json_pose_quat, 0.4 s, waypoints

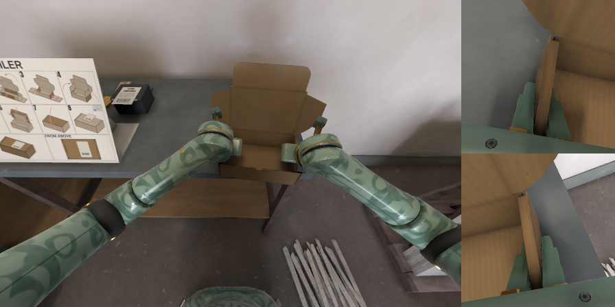R 528 -201 28, 63 -9 -77, -14 -99 0, 9. L 557 18 26, 61 -8 -79, -14 -99 0, 10. Base. Head 0 52. Camera 181 1 466, 62 0 -78, 0 -100 0
{"right": {"position": [0.528, -0.201, 0.028], "rotation": [0.022, 0.940, -0.067, 0.335], "gripper": 0.009}, "left": {"position": [0.557, 0.018, 0.026], "rotation": [0.021, 0.943, -0.068, 0.325], "gripper": 0.010}, "base": [0.000, 0.000, 0.000], "head": [0.000, 0.901]}

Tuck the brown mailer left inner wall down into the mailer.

{"right": {"position": [0.543, -0.187, 0.034], "rotation": [0.021, 0.936, -0.069, 0.345], "gripper": 0.000}, "left": {"position": [0.569, 0.032, 0.033], "rotation": [0.021, 0.941, -0.069, 0.332], "gripper": 0.000}, "base": [0.000, 0.000, -0.001], "head": [-0.013, 0.906]}
